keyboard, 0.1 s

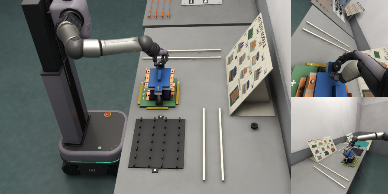R -37 1144 1495, 0 100 0, 67 0 74, 33, tips 13 17 104, 20 63 106, 6 62 105, -8 34 54. Base. Camera 1263, -6 67 74, 100 9 0

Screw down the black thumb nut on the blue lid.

> s1 q10 x1
